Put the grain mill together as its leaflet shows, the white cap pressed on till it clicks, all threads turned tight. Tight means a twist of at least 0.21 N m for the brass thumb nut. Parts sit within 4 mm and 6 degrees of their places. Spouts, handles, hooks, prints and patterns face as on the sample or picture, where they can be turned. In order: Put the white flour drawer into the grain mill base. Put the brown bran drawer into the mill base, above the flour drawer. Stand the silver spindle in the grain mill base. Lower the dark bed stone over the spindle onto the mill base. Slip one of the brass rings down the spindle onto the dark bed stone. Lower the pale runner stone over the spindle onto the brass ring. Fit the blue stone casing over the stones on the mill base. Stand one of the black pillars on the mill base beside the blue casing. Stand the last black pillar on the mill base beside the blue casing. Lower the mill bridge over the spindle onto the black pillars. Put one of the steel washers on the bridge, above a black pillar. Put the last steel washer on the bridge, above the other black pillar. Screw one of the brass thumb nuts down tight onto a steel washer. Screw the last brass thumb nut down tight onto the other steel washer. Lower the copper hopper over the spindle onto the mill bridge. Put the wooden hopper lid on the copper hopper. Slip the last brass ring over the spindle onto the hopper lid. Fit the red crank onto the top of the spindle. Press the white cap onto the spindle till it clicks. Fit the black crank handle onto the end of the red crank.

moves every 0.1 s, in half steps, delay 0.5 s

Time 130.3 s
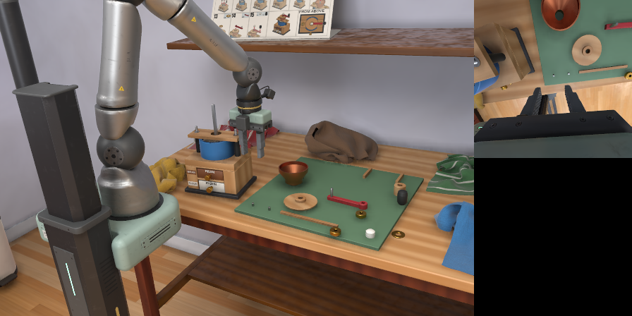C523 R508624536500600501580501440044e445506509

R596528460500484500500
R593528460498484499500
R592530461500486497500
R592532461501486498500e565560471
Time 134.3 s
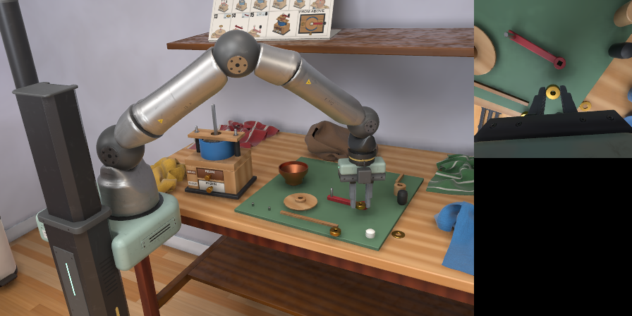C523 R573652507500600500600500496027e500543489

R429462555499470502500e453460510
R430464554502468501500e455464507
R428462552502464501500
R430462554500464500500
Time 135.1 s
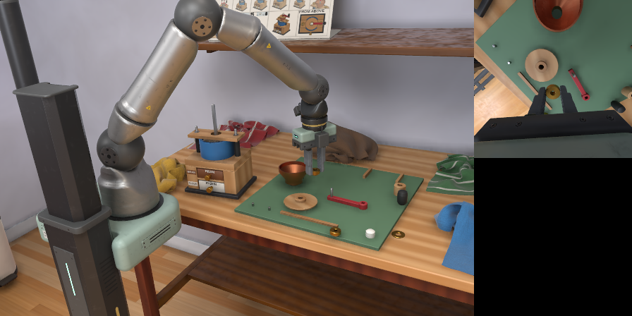C523 R545634528500600500590500544027e480523494

R428462552500466500500
R429462555502468501500
R429462555500472503500e449480518
R426462555499472502500e448482519
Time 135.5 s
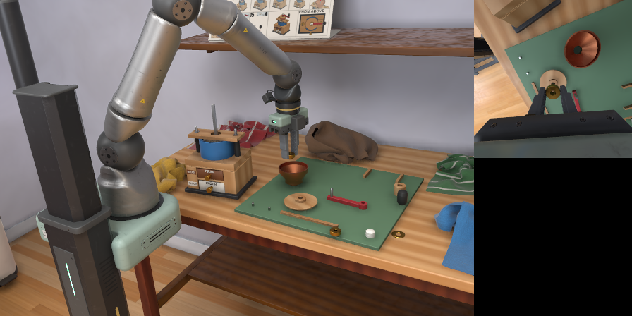C523 R530626540500600500574501567027e469515498

R426466555500470500500
R435472550502468501500
R450482539502468501500
R471496523502472501500
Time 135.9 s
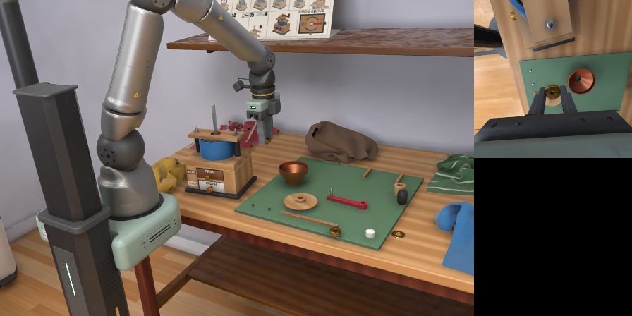C523 R514618552500600500554500584027e457509503

R487504510500478500500
R497506503500488500500
hold
hold
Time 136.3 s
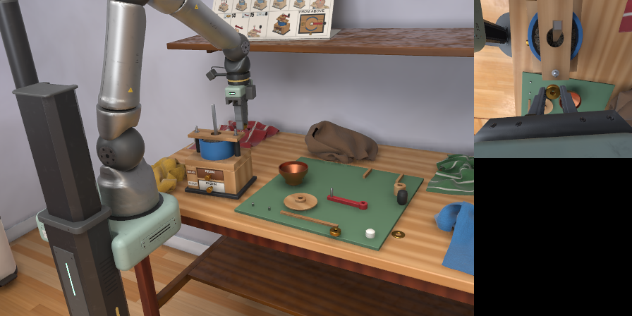C523 R498610564500600499534500594027e445505508

hold
hold
hold
R500504500
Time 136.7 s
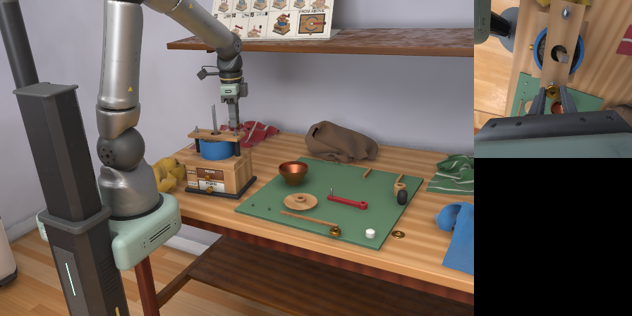C523 R494610567500600500518500598027e443505509

R500508500
R501510498
R500510500
R500510500
R500512500
R500512500
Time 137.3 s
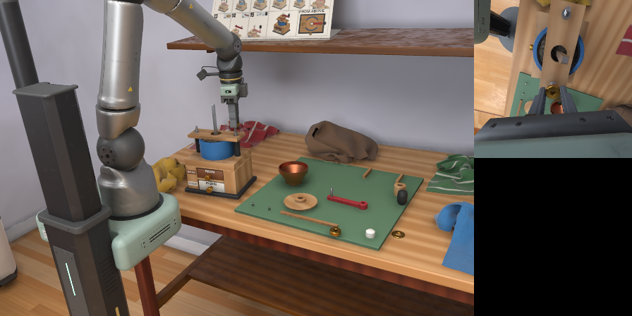C523 R494610567500600500518500598027e444505509

R500510500
hold
hold
R500500500500544500500
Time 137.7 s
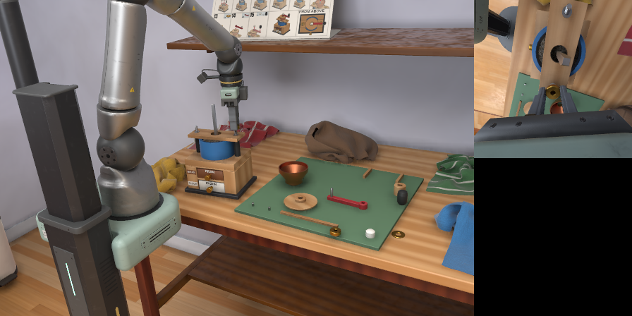C523 R494613567500600500518500598027e446506508

R500500500500590500500
R500500500500606500500
R500500500500608500500
R500500500500608500500
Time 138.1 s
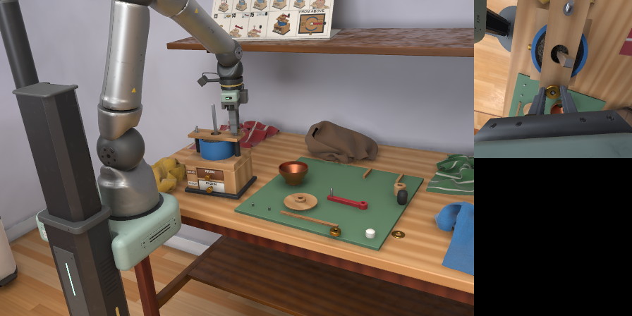C523 R494615567500600500518500598027e448506508

R500500500500606500500
R500500500500606500500
R500500500502608501500
R500500500500608500500
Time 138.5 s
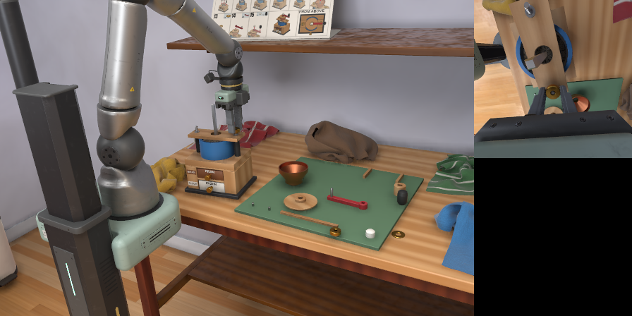C523 R494615567500600500566500575027e445506510

R500500500500608500500
R500500500502608501500
R500500500500608500500
R500500500500608500500
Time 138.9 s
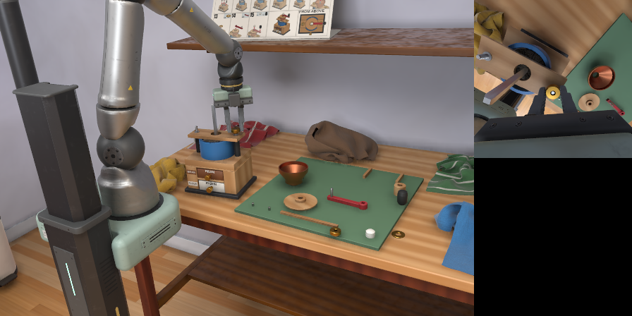C523 R494615567500600500600500504027e443505512

R500500500500608500500e501500498
R500500500500608500500
R500500500500606500500
R500500500500606500500
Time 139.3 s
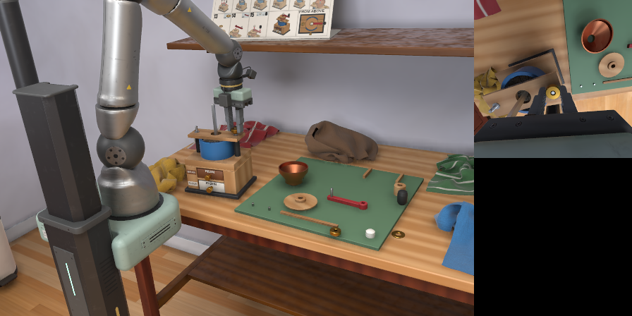C523 R494615567500600501571500429027e442505514

R500500500500608500500
R500500500500608500500
R500500500500608500500
R500500500500608500500
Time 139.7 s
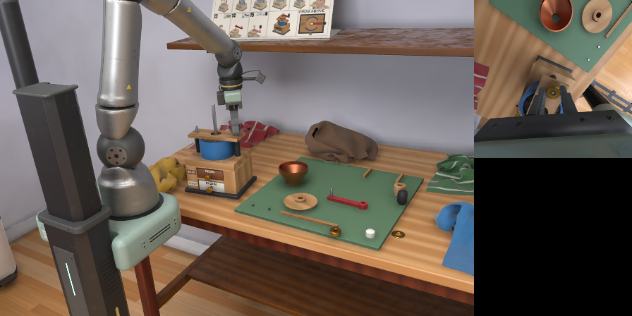C523 R494615567501600500496500400027e441505514

R500500500500608500500
R502500501500608500500
R502500501500600500510
R502500501500562500508
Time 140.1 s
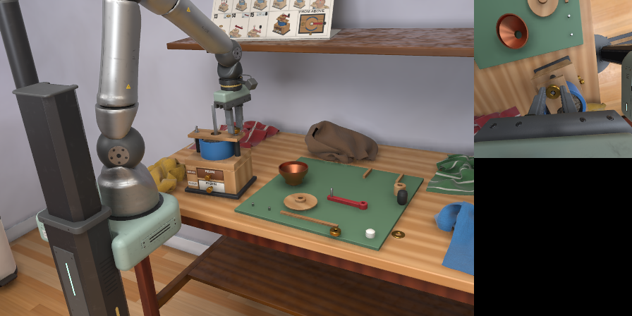C523 R494615567501600500425500434027e441505515

R500502500500522500500
hold
R500500500500492500500
R500500500500458500500
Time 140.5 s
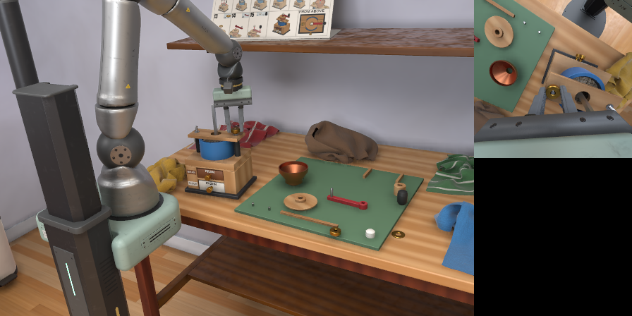C523 R494615567500600499401500510027e440505516

R500500500500420500500
R500500500500402500500e504500493
R500500500500400500500
R500500500500400500500
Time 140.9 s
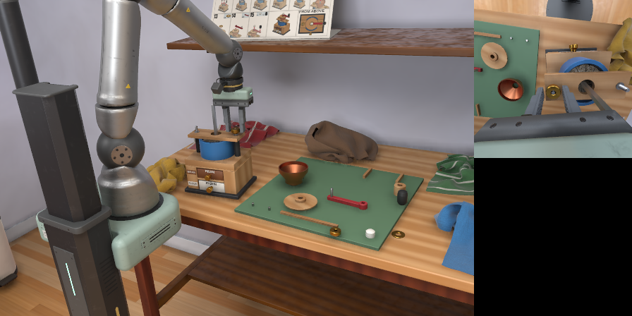C523 R494615567500600499407500538035e441505516

R499500502500400500500
R500500500500400500500
R500500500500400500500
R500500500500400500500
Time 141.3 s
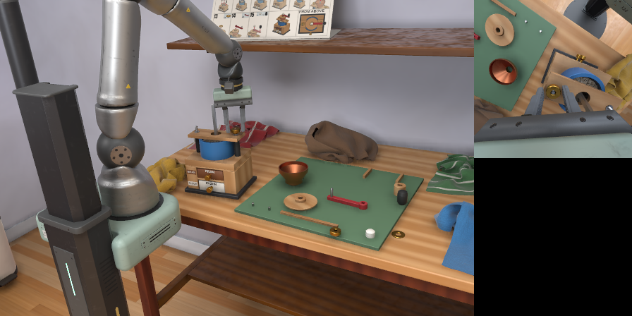C523 R494615567500600499401500488035e441505516

R500500500500400500500
R500500500500400500500
R500500500500402500500e508500491
R500500500500402500500
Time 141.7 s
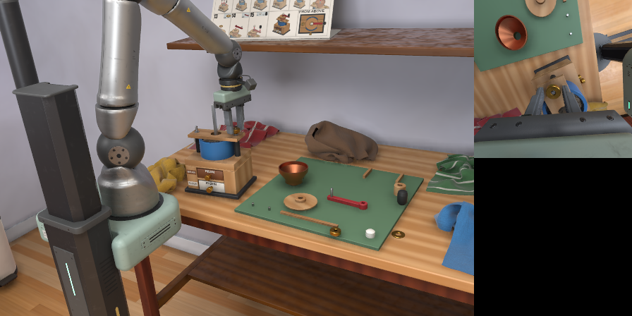C523 R494615567501600500436500423035e441505515

R500500500500400500500
R499500502500400500500
R501500498500400500500
R500500500500400500500
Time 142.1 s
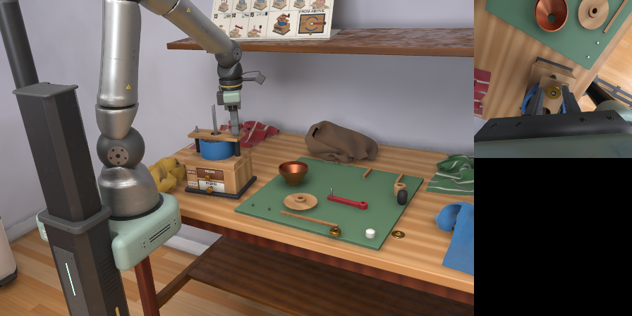C523 R494615567501600501508500400035e441505515

R500500500500400500500
R500500500500400500500
R500500500500400500500e510502490
R500500500500400500500
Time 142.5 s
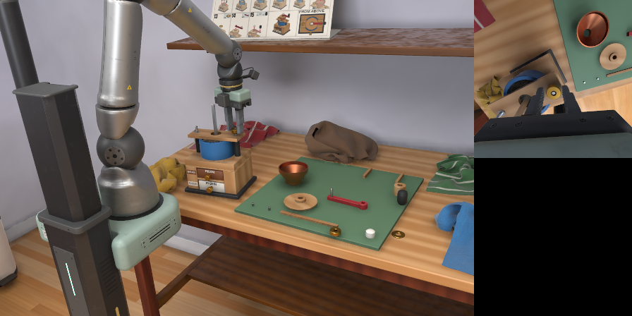C523 R494615567500600501574501433035e442505513

R501500498500408500500
R500500500500442500500
hold
hold
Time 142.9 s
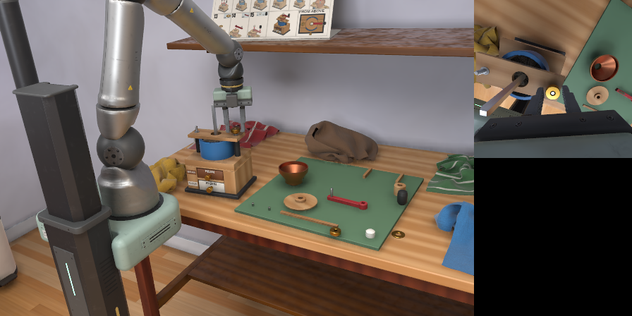C523 R494615567499600501600501502035e444505512

R500500500500500500465
hold
hold
hold
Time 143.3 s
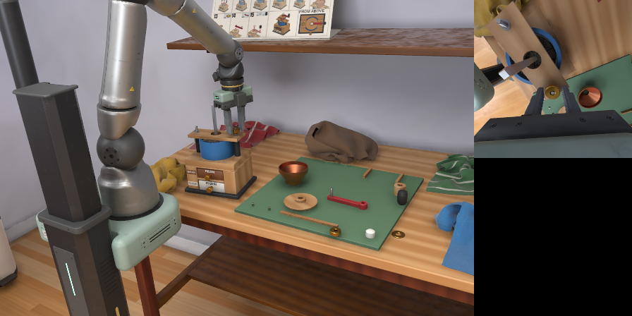C523 R494615567499600500579501561035e446506511

hold
hold
R500500500498544499500
R500500500498586499500
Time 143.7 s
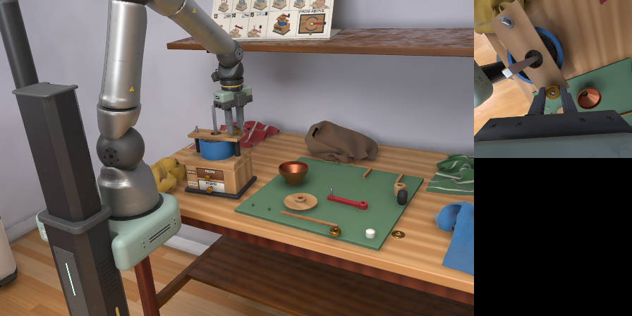C523 R494615567499600500579501562027e446506511

R500500500500598500500
R500500500500598500500
R502500501500600500500
R502500501500600500500
R502500501500600500500
R502500501500600500500e497500500
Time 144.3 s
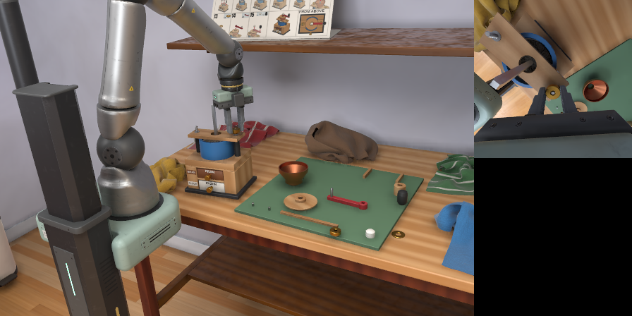C523 R494615567499600500594501534027e445505512

R502500501500600500500
R502500501500600500500
R502500501500600500500
R502500501500600500500
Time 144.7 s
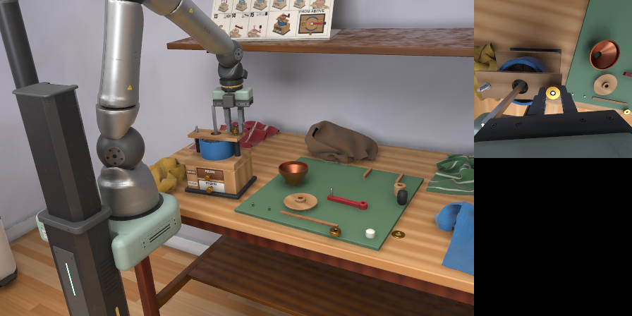C523 R494615567499600501592501460027e443505513

R502500501500600500500
R502500501500600500500
R502500501500600500500
R502500501500600500500
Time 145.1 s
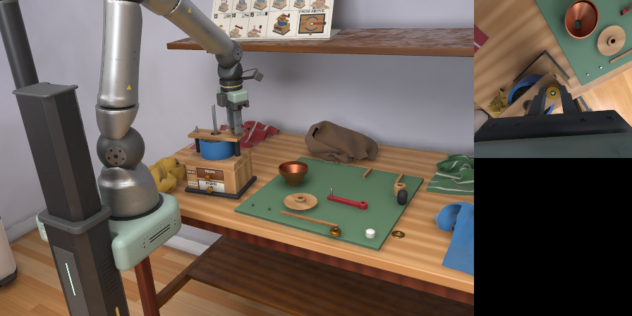C523 R494615567500600501539501408027e442505514

R500500500500600500500
R500500500500600500500
R500500500500600500500
R500498500500600500500
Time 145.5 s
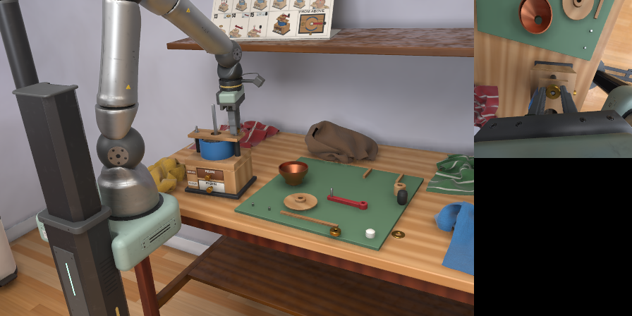C523 R494615567501600501464501407027e441505515

R500498500500600500500e507500498
R500498500500592500510
R500498500500558500508
hold
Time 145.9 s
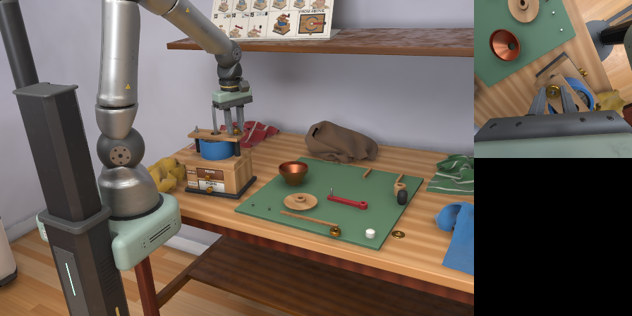C523 R494615567501600500410501457027e440505516

hold
R500502500500492500500
R500502500500458500500
R500500500500420500500
